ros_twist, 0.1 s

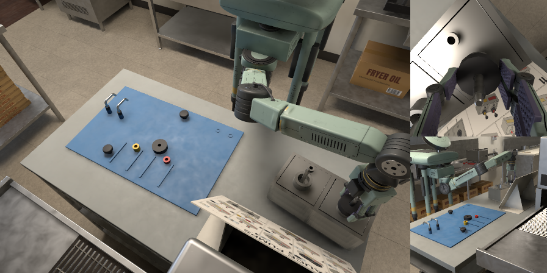R 607 440 1056, 0 0 -100, 76 65 0, 56. Base. Camera 1031 275 1774, -49 -33 -81, -50 86 -5

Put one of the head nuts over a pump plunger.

twist: {linear: {x: 0.000, y: 0.000, z: 0.000}, angular: {x: 0.00, y: 0.00, z: -1.94}}
gripper: {position: 0.047}
cmd_vel: {linear: {x: 0.000, y: 0.000}, angular: {z: 0.00}}
